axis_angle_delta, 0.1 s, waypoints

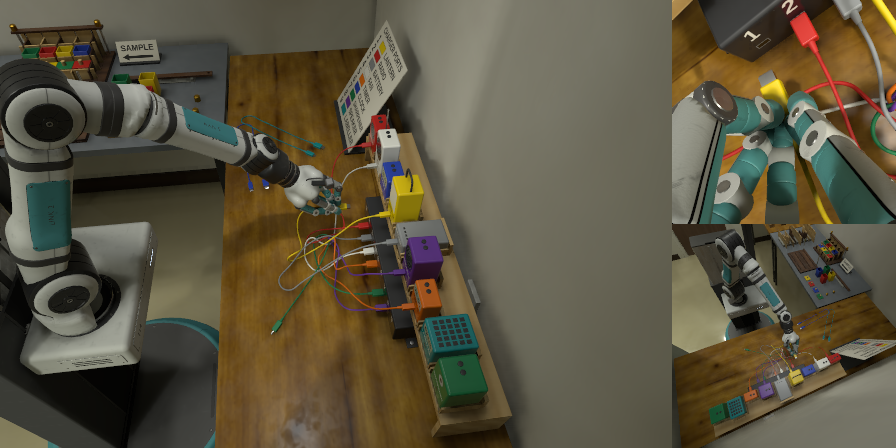R 603 223 68, 64 3 -76, -76 -2 -64, 1, tips 0 -14 143, 16 -4 154, 7 3 147, -4 2 149, -10 -3 152. Base. Camera 512 -505 906, 9 62 -78, 99 -13 1

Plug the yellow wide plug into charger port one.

position: 0.0 -0.1 0.0; rotation: 0.43 0.06 -0.90 0.1; gripper: 0.6; thumb: 0.0 -0.1 0.0; index: -2.8 0.8 -1.3; middle: -1.2 -1.0 -0.8; ring: 1.1 -1.1 -0.8; little: 2.3 0.7 -1.2
base: 0.0 0.0 0.0
